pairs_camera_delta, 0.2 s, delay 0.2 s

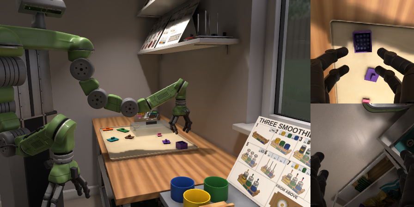R -286 328 777, 1 99 16, 47 -15 87, 126, tips 18 -74 147, 18 74 147, -18 74 147, -18 -74 147. L 145 155 1370, 1 99 16, -93 7 -36, 49, tips 19 33 147, 18 -32 146, -18 -32 147, -18 32 147. Base. Camera 480, -1 -99 -16

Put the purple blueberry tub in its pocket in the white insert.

R: position x=+0 y=+0 z=+0 rotation rx=-0.1 ry=+0.0 rz=-0.1 | L: position x=+0 y=+0 z=+1 rotation rx=-0.1 ry=+0.0 rz=+0.0 grip=+1 index index_x=+0 index_y=+0 index_z=+0 middle middle_x=+0 middle_y=+0 middle_z=+0 ring ring_x=+0 ring_y=+0 ring_z=+0 | base forward=+19 left=-18 turn_left=-0.1
